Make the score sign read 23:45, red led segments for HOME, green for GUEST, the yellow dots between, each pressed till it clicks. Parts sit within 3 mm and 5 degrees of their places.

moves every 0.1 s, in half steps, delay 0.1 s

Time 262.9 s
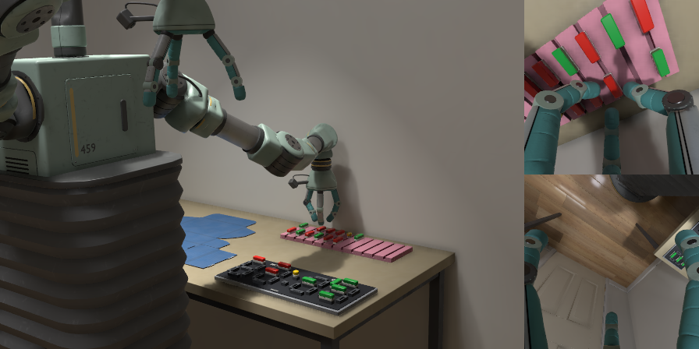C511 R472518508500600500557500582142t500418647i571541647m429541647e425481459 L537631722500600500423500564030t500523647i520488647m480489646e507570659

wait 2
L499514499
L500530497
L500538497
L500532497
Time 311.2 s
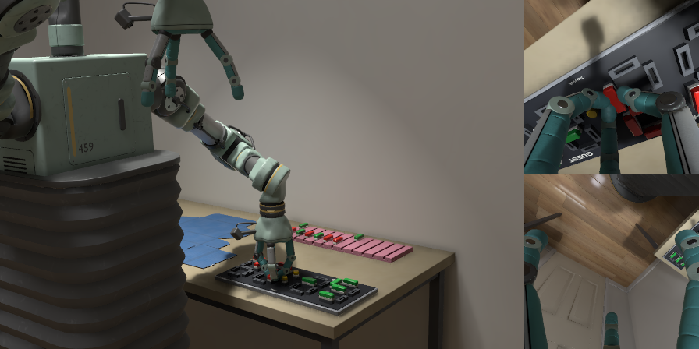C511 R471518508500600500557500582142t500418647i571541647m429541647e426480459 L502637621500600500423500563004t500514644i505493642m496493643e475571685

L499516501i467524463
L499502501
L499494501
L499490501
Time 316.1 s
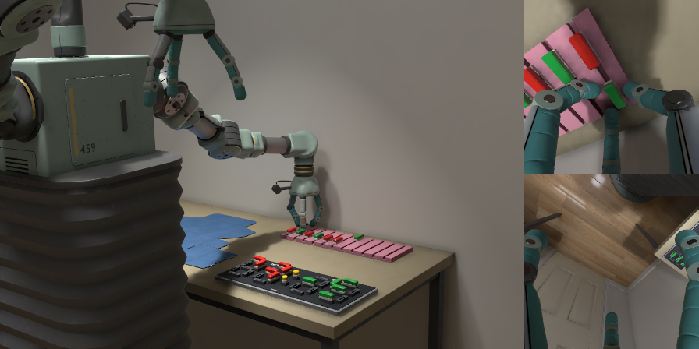C511 R472518508500600500557500582142t500418647i571541647m429541647e425481459 L525637732499600500423500564030t500524647i520489646m480488646e469565692

hold
Lt500495499i497501500m503502500
Lt500494499i497502500m504502500
Li497502500m504502500
Lt500496500i497502500m504502500
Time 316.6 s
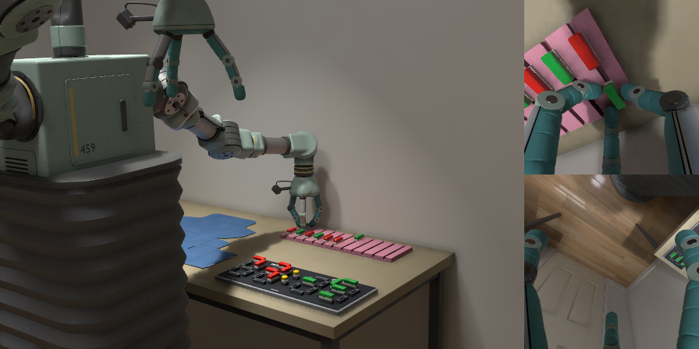C511 R472518508500600500557500582142t500418647i571541647m429541647e425481459 L525637732500600500423500564024t500519646i518490646m483490646e469565692

Lt500496500i497502500m504502500
Li496502500m504503500
Lt500501500i499501500m504503500
Li501500500m505503500
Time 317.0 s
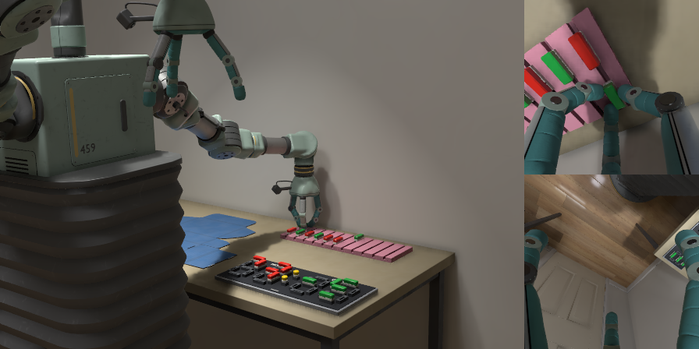C511 R472518508500600500557500582142t500418647i571541647m429541647e425481459 L525637732500600500423500564018t500517647i515491647m486491647e469565692

Lt500498500i499501500m502502499
Lt500482491i480511488m518511487
Lt500468480i465520471m533520470
Lt500462470i460524457m539525455
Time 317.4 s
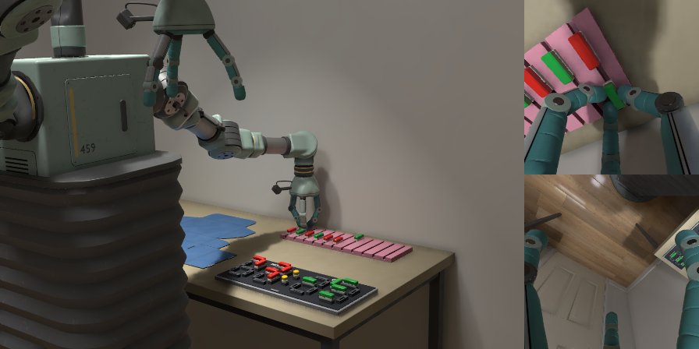C511 R472518508500600500557500582142t500418647i571541647m429541647e425481459 L525637732500600500423500564008t500516646i508493644m493493644e469565692

L497498497i467523462m534524460
L496504499t500464472
L496508499t500465473
L497506500
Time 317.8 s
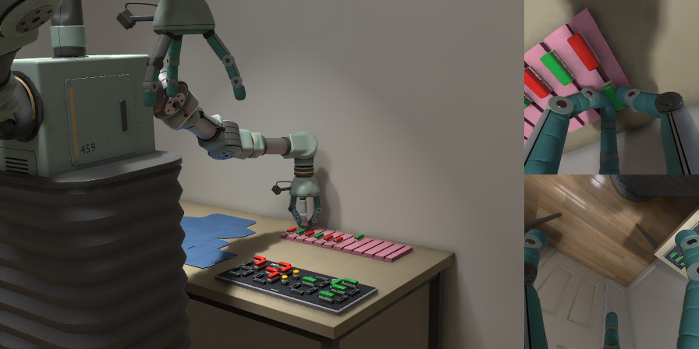C511 R472518508500600500557500582142t500418647i571541647m429541647e425481459 L525638732500600500423500564005t500514645i505492642m496492643e469565692

L497498500
L497488500
L497476500
L497460500
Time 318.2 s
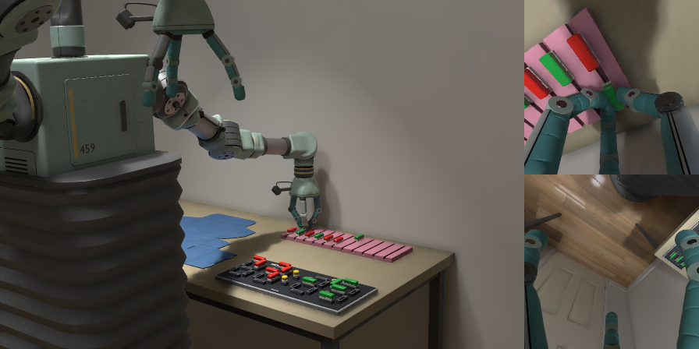C511 R472518508500600500557500582142t500418647i571541647m429541647e426481459 L525638732500600500423500564005t500514645i505492642m496492643e469565692

L496450499
L496458499
hold
hold
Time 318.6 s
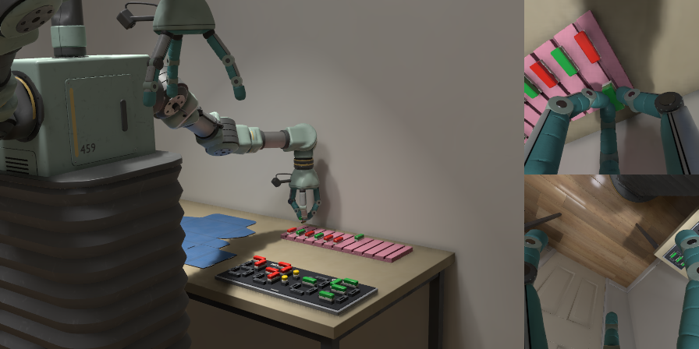C511 R471518508500600500557500582142t500418647i571541647m429541647e425481459 L525631732500600500423500564005t500514645i505492642m496492643e467563694

L499496499
hold
hold
L497484480
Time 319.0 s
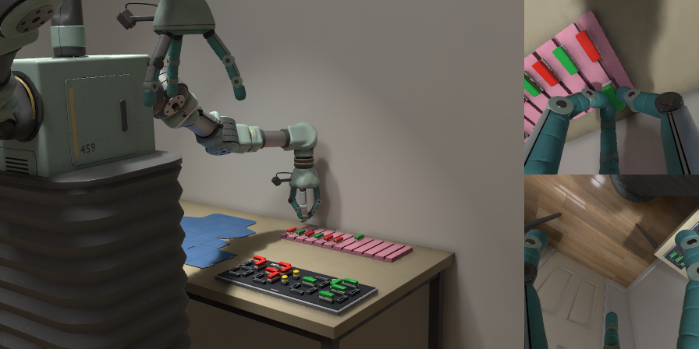C511 R472518508500600500557500582142t500418647i571541647m429541647e425481459 L525631732500600500423500564005t500514645i505492642m496492643e467563694

L499472459
L501468418
L502474385
L504484356
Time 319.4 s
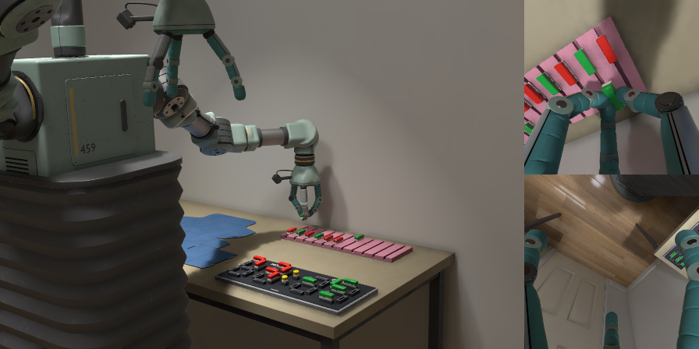C511 R472518508500600500557500582142t500418647i571541647m429541647e425481459 L526628724500600500423500564005t500514645i505492642m496492643e463563695

L504492342
L504496333
L504498333e503504497
L505498332e518500496
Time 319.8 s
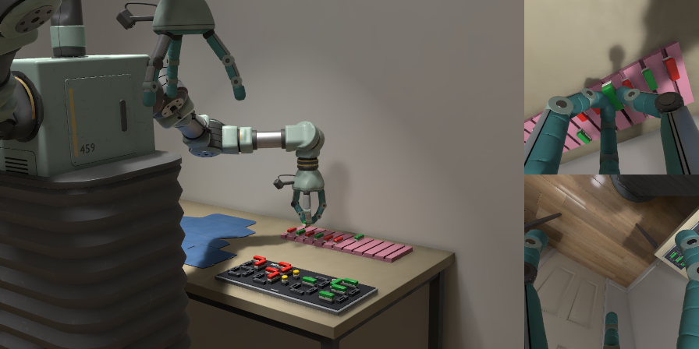C511 R472518508500600500557500582142t500418647i571541647m429541647e425481459 L527627699500600501423499564005t500514645i505492642m496492643e457564696

L507496333e535498493
L505496332e551492492
L507496333e565488489
L505496335e579484484
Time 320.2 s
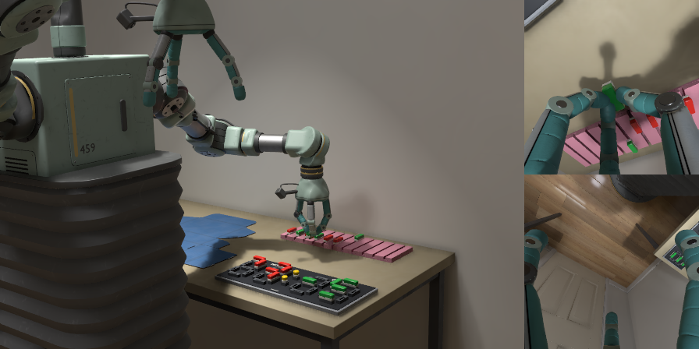C511 R472518508500600500557500582142t500418647i571541647m429541647e426481459 L528627672500600501423499564005t500514645i505492642m496492643e460564695

L505496335e594482475
L505496335e605482464
L505496335e612488451
L507496342e606508437
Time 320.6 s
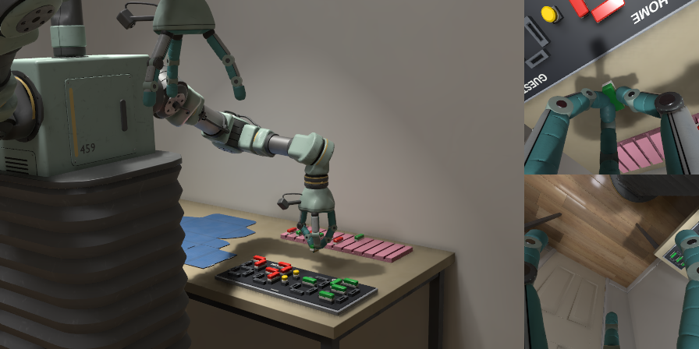C511 R472518508500600500557500582142t500418647i571541647m429541647e426480459 L529627645499600501423499564005t500514645i505492642m496492643e474561691

L505496349e591540421
L507500367e568562416
L505504385
L503510421
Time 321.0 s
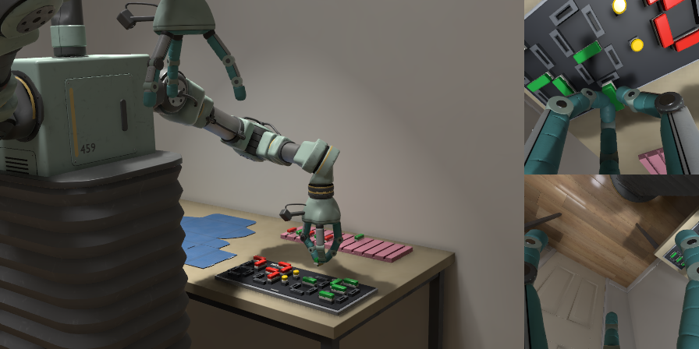C511 R472518508500600500557500582142t500418647i571541647m429541647e426480459 L530627621499600500423499564005t500514645i505492642m496492643e490565680

L502512456
L499508484
hold
hold
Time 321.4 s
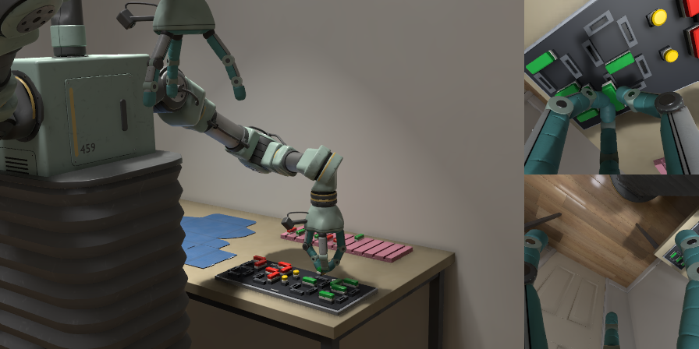C511 R472518508500600500557500582142t500418647i571541647m429541647e426480459 L531629613499600500423499564005t500514645i505492642m496492643e494571673

hold
hold
L500506497
L501516496500498500500
L503524497
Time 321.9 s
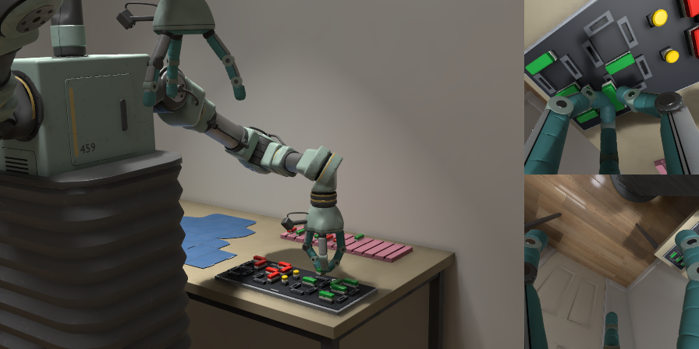C511 R472518508500600500557500582142t500418647i571541647m429541647e426480459 L531630613499600500423500564005t500514645i505492642m496492643e494572673

L500524500
L499518501
L497514500
L499512499
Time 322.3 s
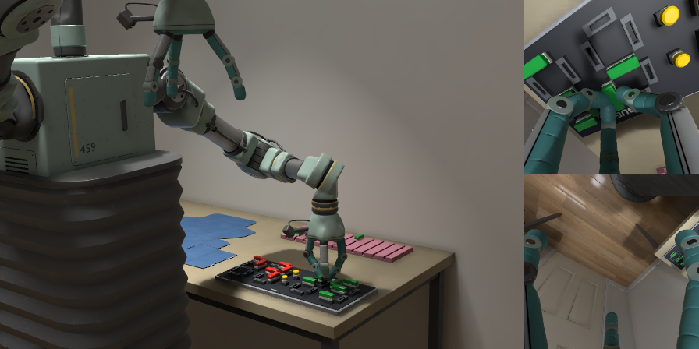C511 R472518508500600500557500582142t500418647i571541647m429541647e426480459 L531634613499600500423499563005t500514645i505492642m496492643e492575671

L499510499
L497506500
hold
hold
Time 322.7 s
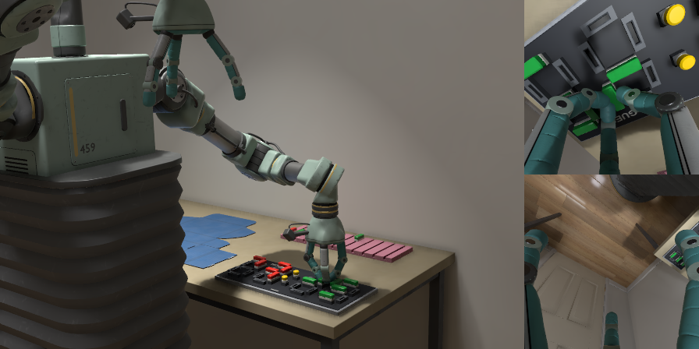C511 R471518508500600500557500582142t500418647i571541647m429541647e426480459 L531636613499600500422500563005t500514645i505492642m496492643e492576671

L497510500e493518490
L497520500
L497530500
L497538500
L497538500
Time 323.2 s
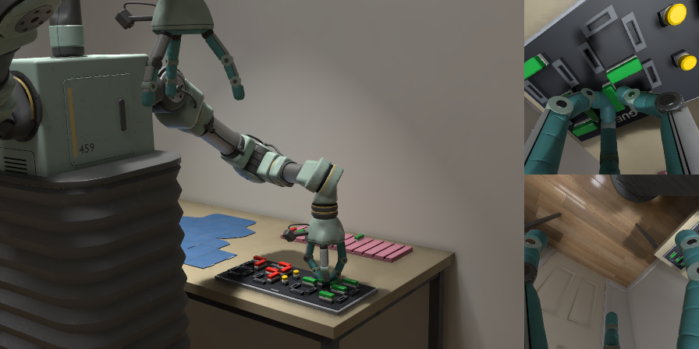C511 R471518508500600500557500582142t500418647i571541647m429541647e426480459 L531636613500600500423500563005t500514645i505492642m496492643e491577670

L497532500i468523464
L497520500
L497506500
L497500500
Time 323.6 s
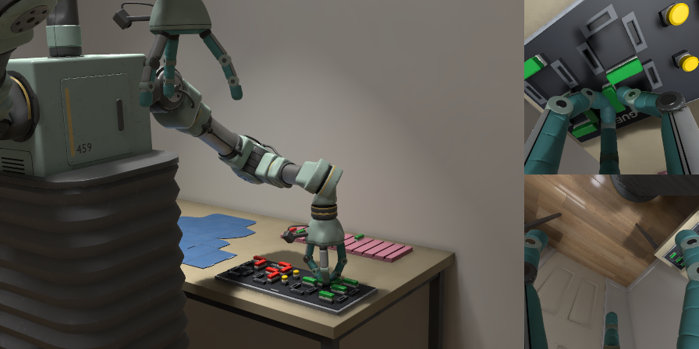C511 R471518508500600500557500582142t500418647i571541647m429541647e426481459 L531637613500600500423500563005t500514644i505493641m496493642e491578670

L497496500
L497496500
hold
hold
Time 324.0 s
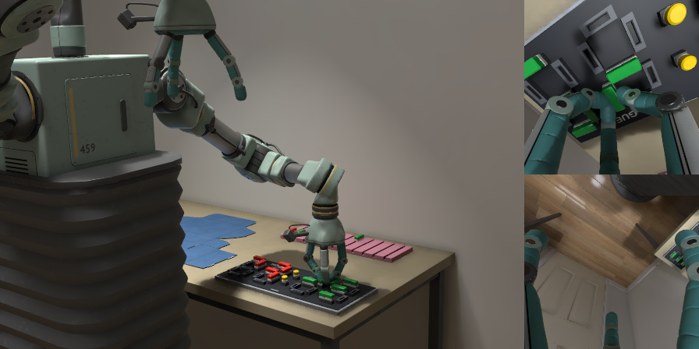C511 R472518508500600500557500582142t500418647i571541647m429541647e426481459 L531636613499600500423499563005t500514644i505492642m496493643e491577670

hold
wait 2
Lt500481489i481514484m520515483
Lt500501500i499500500m501500500
Lt500501500i501499500m499499500
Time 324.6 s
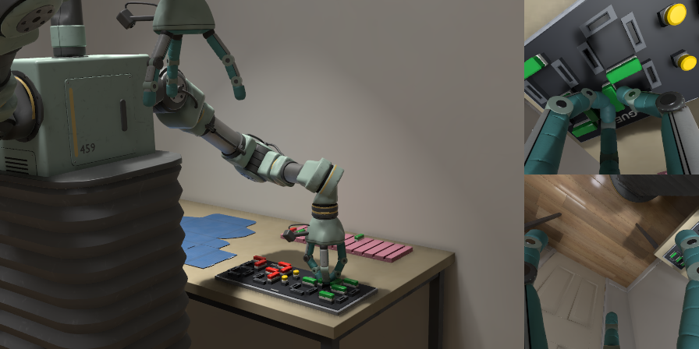C511 R472518508500600500557500582142t500418647i571541647m429541647e426480459 L531636613499600500422500563006t500514644i505492642m496492643e491577670

L497496500t500502500i502499500m498499500
L497480500t500502499i502499499m498499499
L497460503t500505500i506498501m492497501
L503450514t500507501i509498503m489497502e513468516
